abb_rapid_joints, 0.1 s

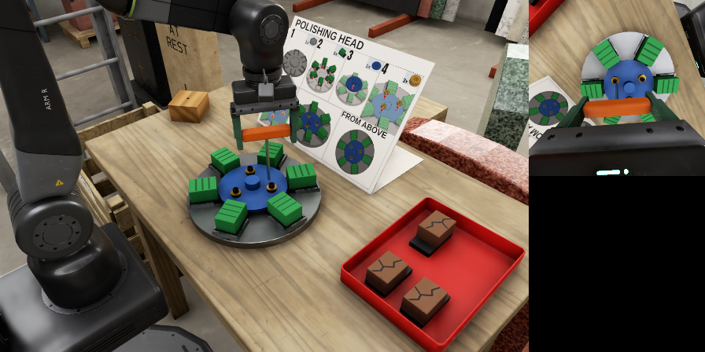R joints 4 19 93 -1 69 -65, 458 -99 173, -2 -1 -100, -88 48 1, 95. Torso joints 415. Base. Camera 66 -642 631, 44 63 -64, 79 -61 -6
MoveAbsJ [4.4,18.9,93.3,-0.7,68.7,-65.4], vmax, fine, tool0;
g_MoveTo 95.4;
Set_torso [415.3];
Set_base [0.0,0.0,0.0];

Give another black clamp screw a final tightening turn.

MoveAbsJ [4.7,20.0,93.7,-0.7,66.9,-74.1], vmax, fine, tool0;
g_MoveTo 85.5;
Set_base [-0.1,0.1,0.0];
